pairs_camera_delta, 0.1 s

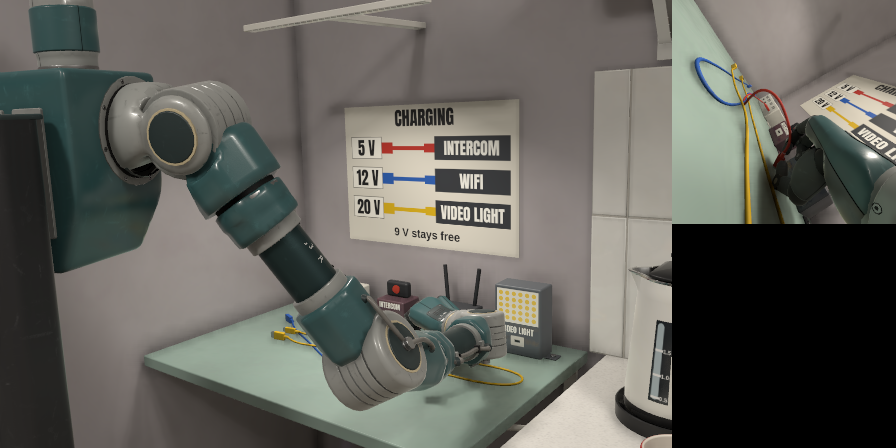R 165 218 1257, 2 55 83, -57 -68 46, 4, tips 17 32 107, 19 57 108, 7 45 63, -10 43 56, -22 42 51. Base. Camera 455, -5 -98 -17

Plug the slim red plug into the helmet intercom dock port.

position x=+0 y=+0 z=+0 grip=+11 thumb thumb_x=+0 thumb_y=-7 thumb_z=+1 index index_x=-1 index_y=+11 index_z=+0 middle middle_x=+0 middle_y=-2 middle_z=+7 ring ring_x=+0 ring_y=-1 ring_z=+4 little little_x=+0 little_y=-1 little_z=+3 | base forward=+0 left=+0 turn_left=+0.0
